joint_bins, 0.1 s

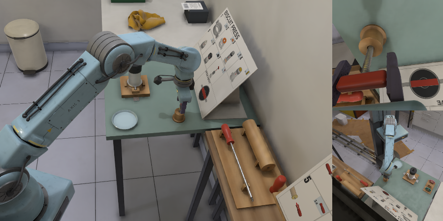R joints 31 55 -4 67 -14 67 13, 605 -351 881, 0 0 -100, 92 40 0, 57. Torso joints 505. Base. Camera -205 -443 1690, 67 11 -74, 26 -96 8

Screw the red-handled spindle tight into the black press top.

128 127 128 128 127 130 128 167 128 128 128 128
